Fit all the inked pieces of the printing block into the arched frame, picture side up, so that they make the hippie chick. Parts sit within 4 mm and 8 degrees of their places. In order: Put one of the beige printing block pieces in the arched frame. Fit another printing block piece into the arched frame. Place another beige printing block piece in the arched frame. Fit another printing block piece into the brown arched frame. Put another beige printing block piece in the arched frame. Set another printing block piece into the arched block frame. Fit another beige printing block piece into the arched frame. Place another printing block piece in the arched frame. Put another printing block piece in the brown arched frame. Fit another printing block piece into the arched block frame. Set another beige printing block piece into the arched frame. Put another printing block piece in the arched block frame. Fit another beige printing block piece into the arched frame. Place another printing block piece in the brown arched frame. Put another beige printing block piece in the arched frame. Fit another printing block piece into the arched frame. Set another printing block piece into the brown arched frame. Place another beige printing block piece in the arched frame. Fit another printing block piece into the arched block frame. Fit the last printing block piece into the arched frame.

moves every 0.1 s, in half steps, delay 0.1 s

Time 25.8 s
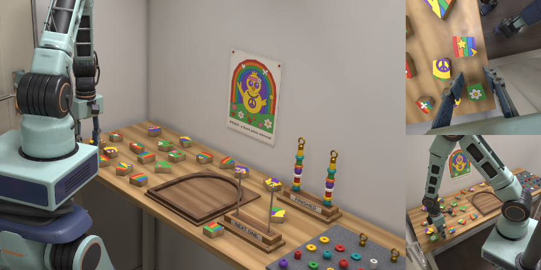C523 R415705689500600500429500429051e420556649

hold
R500486500499500502500
R500470500
R502464501
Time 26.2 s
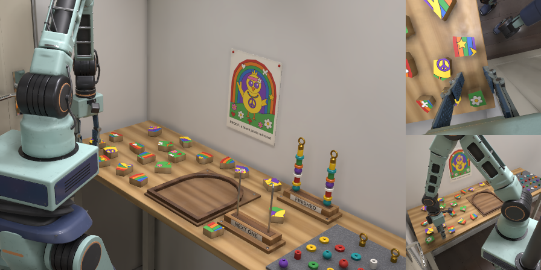C523 R415701689499600500429500429051e421555646

R500464500
R500472500
R502482501
hold
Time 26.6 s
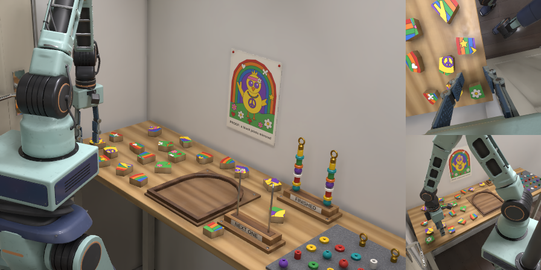C523 R415696689499600500429500429051e421551642

R499498502
hold
hold
R497492503500520500505
